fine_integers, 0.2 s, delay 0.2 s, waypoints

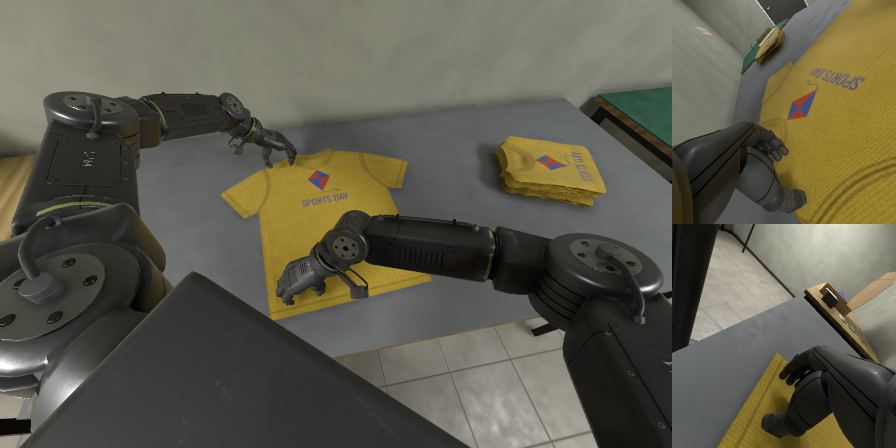R 246 188 27, 0 0 -100, -69 72 0, 46, tips 13 10 104, 18 68 105, 4 69 105, -10 70 102, -23 71 92. L 543 474 28, 5 4 -100, -70 72 0, 46, tips 13 -10 105, 17 -69 105, 4 -69 105, -10 -69 102, -23 -71 92. Base. Head 30 55. Camera 116 39 560, 49 28 -82, 50 -87 0
24648,18847,2739,-11731,29139,-35,4602,1256,1006,10448,1750,6837,10543,359,6899,10529,-1006,6978,10211,-2325,7063,9163,54264,47415,2783,-11585,28544,315,4603,1260,-1039,10466,1741,-6877,10530,365,-6926,10523,-1002,-6943,10204,-2331,-7065,9186,0,0,0,5229,9604

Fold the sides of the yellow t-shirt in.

24825,18477,2182,-11487,29229,-32,4637,1239,1028,10457,1746,6857,10544,357,6932,10527,-1014,7091,10209,-2325,7109,9160,54635,47200,2202,-11674,28466,333,4606,1188,-990,10465,1745,-6849,10531,362,-6907,10519,-1006,-6924,10203,-2330,-7107,9184,-31,16,2,5115,9610
